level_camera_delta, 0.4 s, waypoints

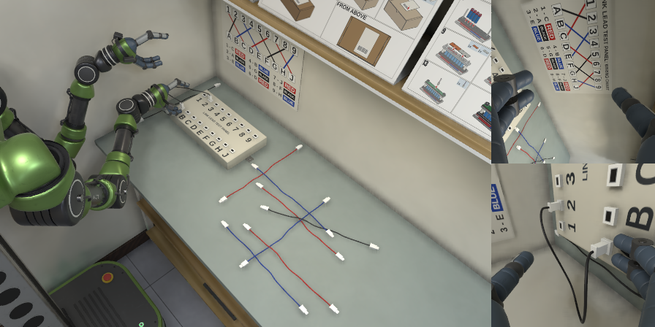R -247 1120 1293, 59 58 56, -38 82 -43, 87, tips 0 -53 145, 12 51 146, -12 50 146. L -276 841 1208, 83 28 49, 36 -93 -7, 87, tips 0 52 145, 12 -51 147, -12 -51 146. Base. Camera 1218, 0 76 65, 100 0 0

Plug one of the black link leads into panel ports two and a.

R493471494499500500514t500500500i500511500m500515499 L500501501500500500501t500500500i500500500m500500500
